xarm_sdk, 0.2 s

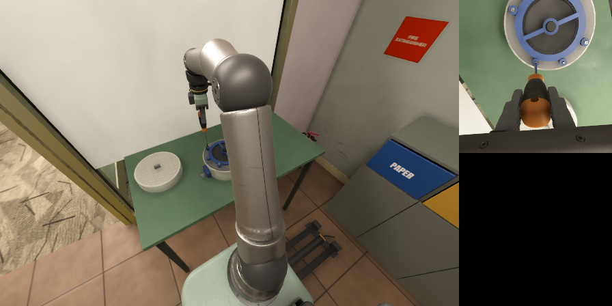R 580 -97 299, 0 0 -100, -95 31 0, 31. Base. Camera 2 110 723, 59 -34 -73, -50 -86 0
arm.set_servo_cartesian([579.8, -97.0, 299.2, -179.9, 0.0, -108.0])
arm.set_gripper_position(239)
base.move(0.0, 0.0, 0.0)

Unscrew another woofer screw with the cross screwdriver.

arm.set_servo_cartesian([580.6, -96.7, 294.3, -180.0, 0.0, -123.0])
arm.set_gripper_position(164)
